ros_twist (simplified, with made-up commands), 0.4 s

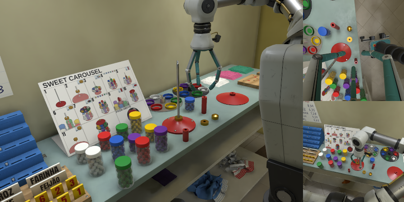R 397 -152 204, 0 -1 -100, -77 63 -1, 61, tips 0 -37 199, 32 19 200, -32 18 199. Base. Camera -92 547 527, 68 -61 -41, -69 -73 -6

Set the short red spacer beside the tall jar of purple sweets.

twist: {linear: {x: 0.002, y: 0.162, z: -0.089}, angular: {x: 0.00, y: -0.01, z: 0.43}}
gripper: {position: 0.061}
thumb: {thumb_x: 0.000, thumb_y: 0.000, thumb_z: 0.000}
index: {index_x: 0.000, index_y: 0.000, index_z: 0.000}
middle: {middle_x: 0.000, middle_y: 0.000, middle_z: 0.000}
cmd_vel: {linear: {x: 0.000, y: 0.000}, angular: {z: 0.000}}
